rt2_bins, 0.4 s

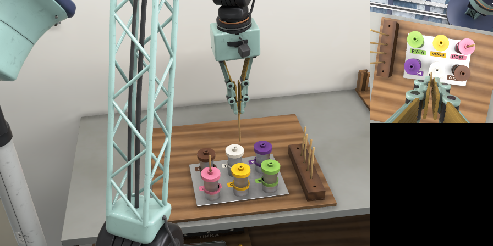R 592 -94 258, -1 -3 -100, -37 93 -3, 4. Base. Camera -603 -329 1047, 78 26 -57, 27 -96 -7

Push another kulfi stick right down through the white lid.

0 124 133 128 128 128 128 255 128 128 128
